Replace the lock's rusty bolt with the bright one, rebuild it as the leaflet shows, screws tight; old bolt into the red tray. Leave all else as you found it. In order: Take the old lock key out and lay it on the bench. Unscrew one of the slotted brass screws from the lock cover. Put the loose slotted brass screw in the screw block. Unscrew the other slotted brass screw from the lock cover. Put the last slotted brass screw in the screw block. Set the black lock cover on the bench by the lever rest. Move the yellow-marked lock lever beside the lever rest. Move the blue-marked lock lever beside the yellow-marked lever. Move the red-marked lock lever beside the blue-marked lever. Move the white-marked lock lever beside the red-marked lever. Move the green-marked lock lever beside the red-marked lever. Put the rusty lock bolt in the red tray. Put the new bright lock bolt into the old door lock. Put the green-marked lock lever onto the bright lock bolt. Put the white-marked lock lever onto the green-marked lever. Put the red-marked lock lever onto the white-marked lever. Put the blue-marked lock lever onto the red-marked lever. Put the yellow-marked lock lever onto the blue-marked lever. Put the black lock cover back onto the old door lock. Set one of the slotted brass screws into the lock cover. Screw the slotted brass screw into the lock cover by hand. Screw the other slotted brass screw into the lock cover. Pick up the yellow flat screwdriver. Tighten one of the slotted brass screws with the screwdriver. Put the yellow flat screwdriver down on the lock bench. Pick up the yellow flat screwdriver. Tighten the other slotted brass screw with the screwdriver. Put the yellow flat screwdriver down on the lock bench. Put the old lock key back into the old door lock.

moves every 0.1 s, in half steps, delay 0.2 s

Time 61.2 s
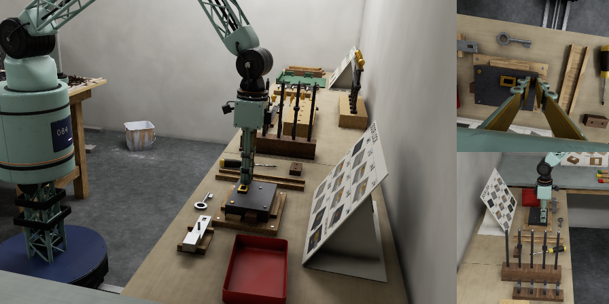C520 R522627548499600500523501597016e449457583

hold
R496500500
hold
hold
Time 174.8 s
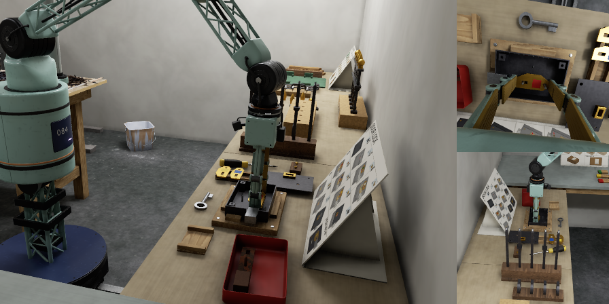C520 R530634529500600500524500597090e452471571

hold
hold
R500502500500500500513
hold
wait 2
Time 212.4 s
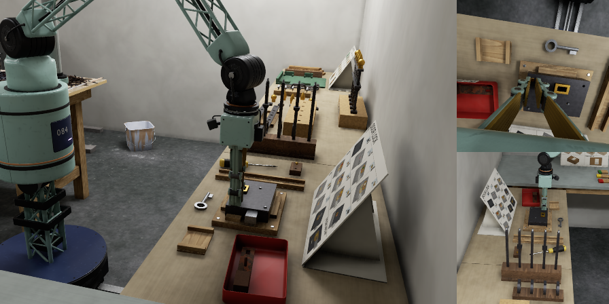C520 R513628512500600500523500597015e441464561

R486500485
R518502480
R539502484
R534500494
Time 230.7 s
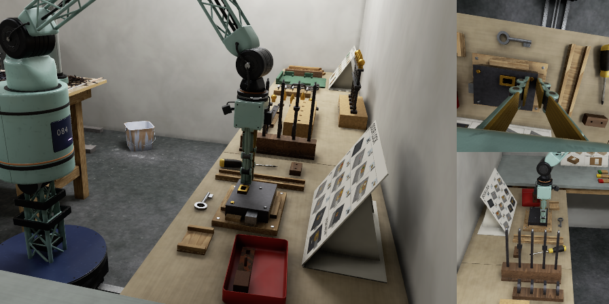C520 R522628548500600500523500597021e449457582

R490500483
R522500478
R541500484
R532502503
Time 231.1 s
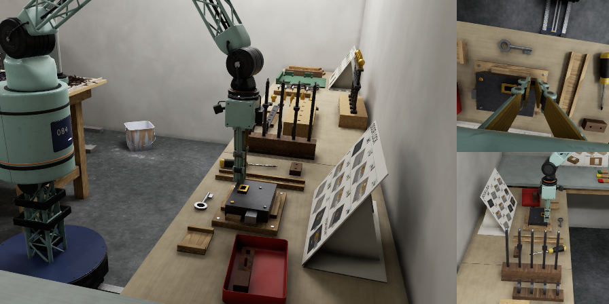C520 R516627548501600500523500597014e447454582

R510500517
R478500520
R461500516
R466500498
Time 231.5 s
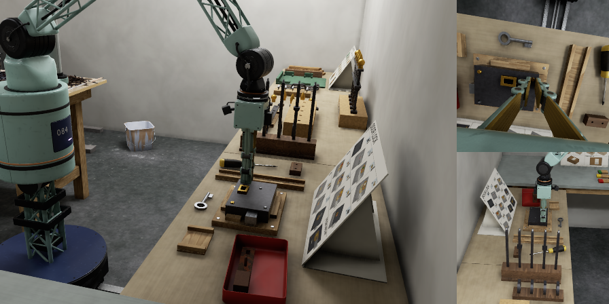C520 R522628547499600500523500597014e449457582

R490500483
R522502478
R539502484
R532502503
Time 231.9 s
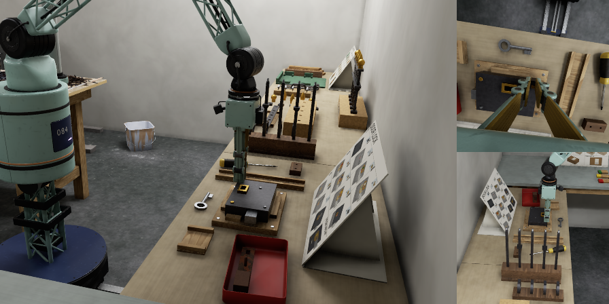C520 R517628548500600500523500597014e447454582

R510500517
R478500520
R461500516
R466500498
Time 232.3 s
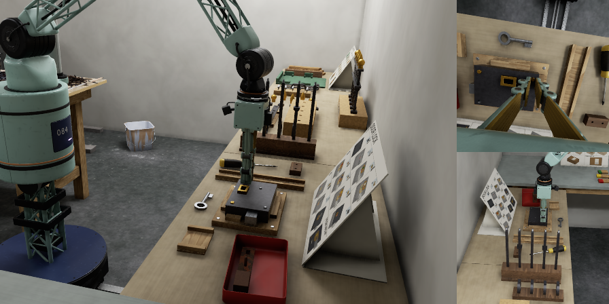C520 R522628547499600500523500597014e449457582

R490500483
R522502478
R539502484
R532502503
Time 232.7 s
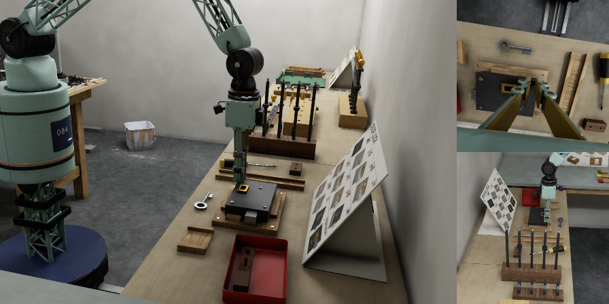C520 R517628548501600500523500597014e447454582

R510502517
R478500520
R461500516
R468500499
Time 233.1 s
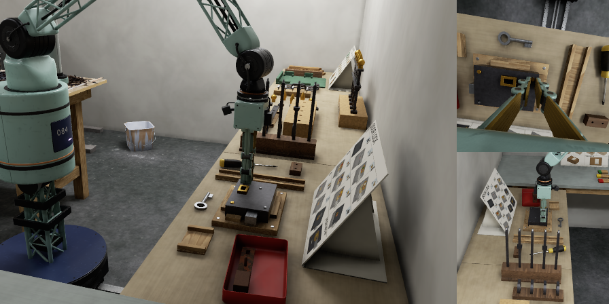C520 R522628547499600500523500597014e449457582

R490500483
R520502478
R539502484
R532502503
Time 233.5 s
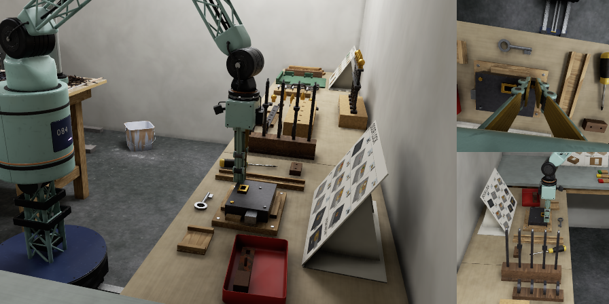C520 R517628548500600500523500597014e447454582

R510500517
R478500522
R461500516
R466500498
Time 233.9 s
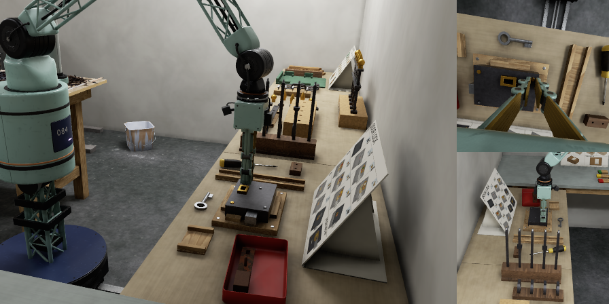C520 R522628547499600500523500597014e449457582

R488500483
R522502480
R538502482
R532502495
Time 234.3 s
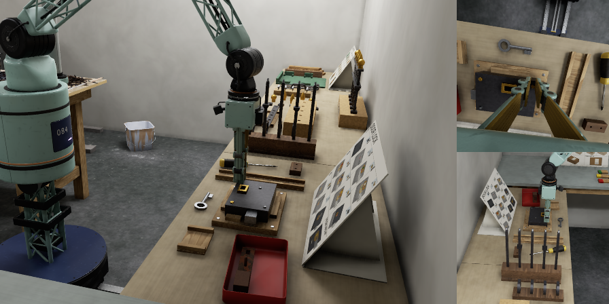C520 R517628548501600500523500597014e447454582

R514500503
R504500504
hold
hold
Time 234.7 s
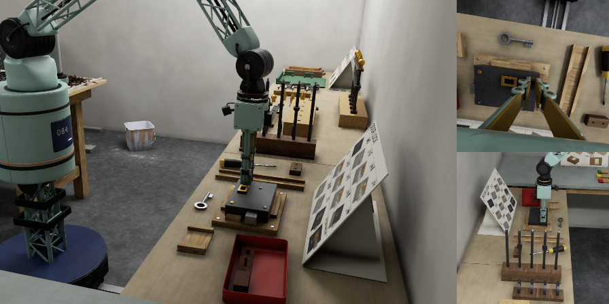C520 R522628547499600501523499597012e449458581

hold
R501500508
R499500514
R480500518
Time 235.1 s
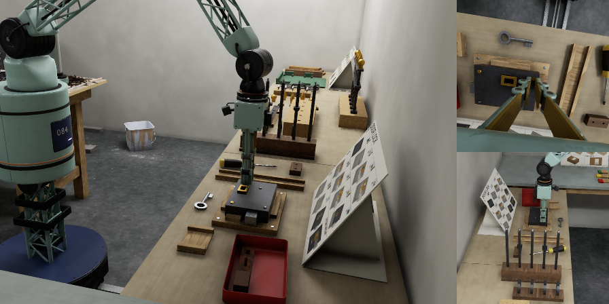C520 R522628547500600500523500597012e449457581

R459502516
R462500502
R484500486
R516500478
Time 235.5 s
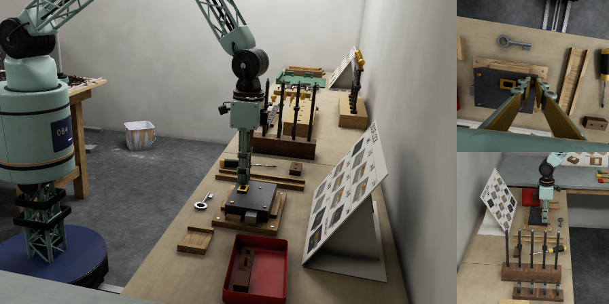C520 R518628549500600499523501597014e448455583

R538502482
R536502498
R516500514
R484500522
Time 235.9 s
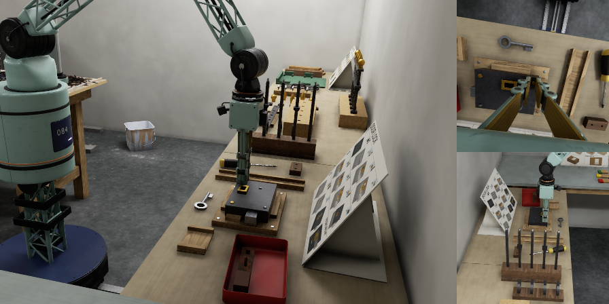C520 R520628547500600501523499597014e448457581

R462500518
R464500502
R484502484
R516500478
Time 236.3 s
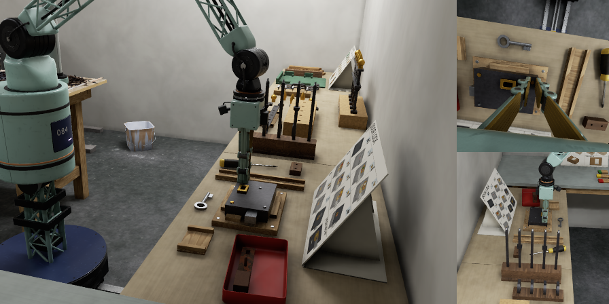C520 R518628549500600500523500597014e448455582

R536500482
R534502500
R516500516
R484500522
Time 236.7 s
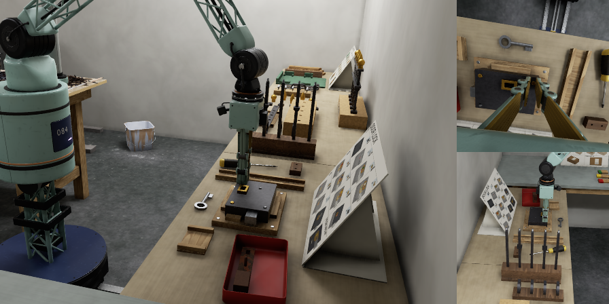C520 R520628547500600501523499597014e448457581

R464502518
R464500502
R484500484
R514500478
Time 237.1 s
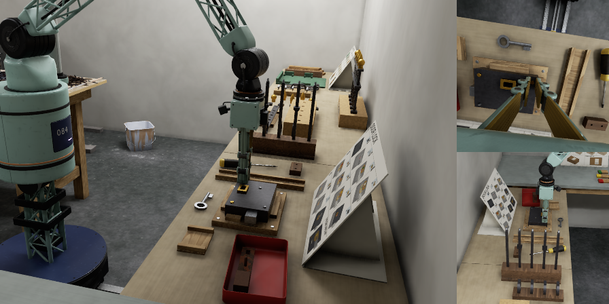C520 R518628549500600499523501597014e448455582

R538502482
R536504498
R516502514
R484502522
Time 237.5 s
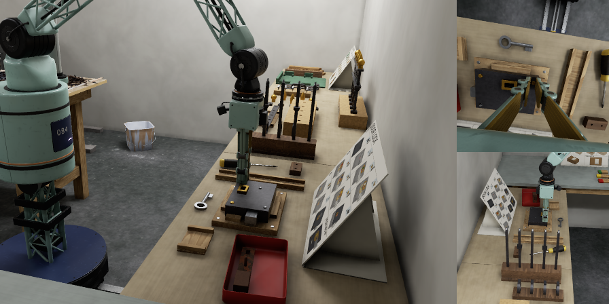C520 R520628547500600501523499597014e448457581

R462500518
R464502504
R484502486
R516502478
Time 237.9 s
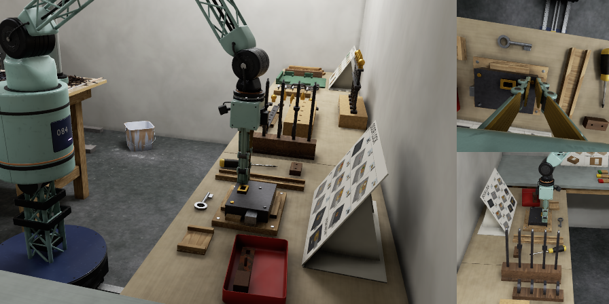C520 R518628548500600499523501597013e448455582

R536500482
R536502500
R516502516
R484502522
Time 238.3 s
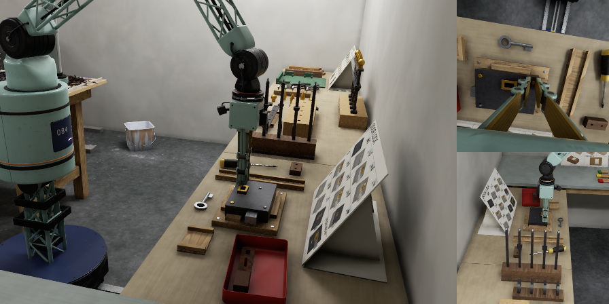C520 R520628547500600501523499597014e448457581

R462502518
R467502510
R486502497
R511498493
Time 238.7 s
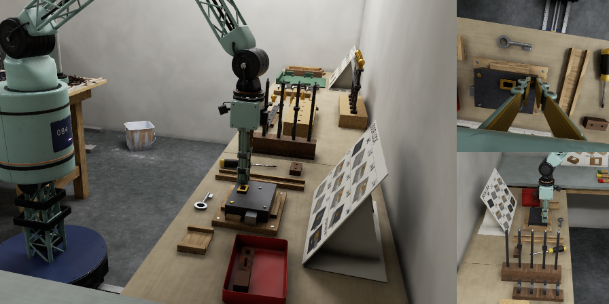C520 R518628548500600499523501597014e448455582

R529496491
R525498493
hold
hold
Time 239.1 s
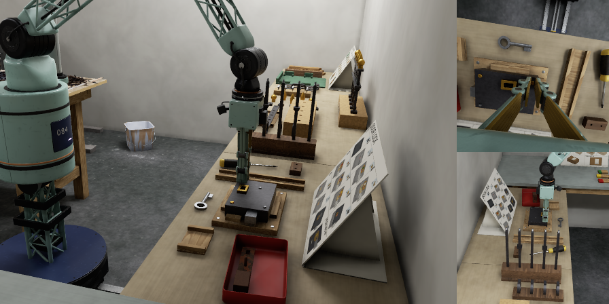C520 R520627548500600500523500597012e448456582

hold
R500484500500500498540
R501468508500500500540
R508466539500494500540
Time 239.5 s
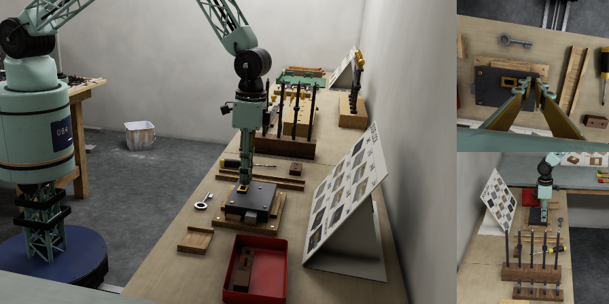C520 R521628547500600500523500597012e449457582

R518480575500488500530
R522492596498486500500
R523496604500484502500
R523500608500484502500
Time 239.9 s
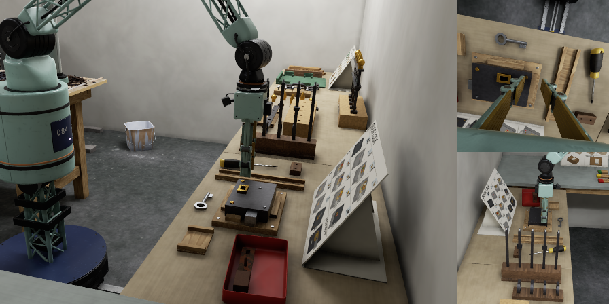C520 R523622555501600500519500598054e448452587

R523500608502484500500
R523500608502482500500
R523502604502482500500
R523504602502484500500
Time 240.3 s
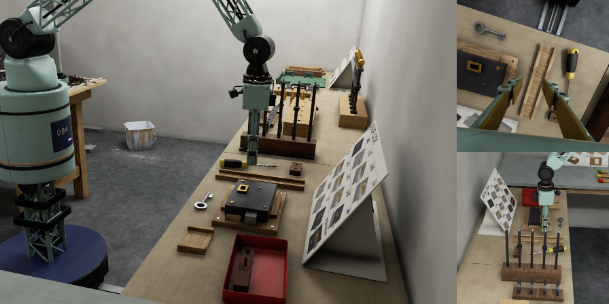C520 R528621578500600499507501600056e452449602

R522508592502486500500
R514520561504490500500
R507528529
R501520506
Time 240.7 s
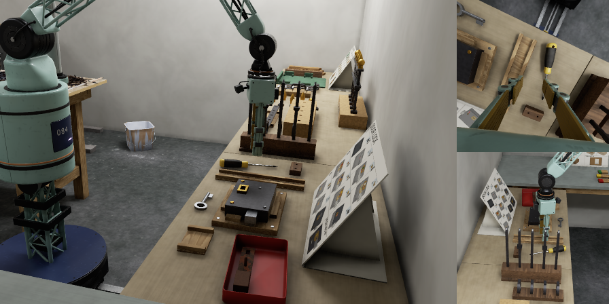C520 R533622600500600498495502600056e455450616

hold
hold
hold
R500500502500500500500 B499500500
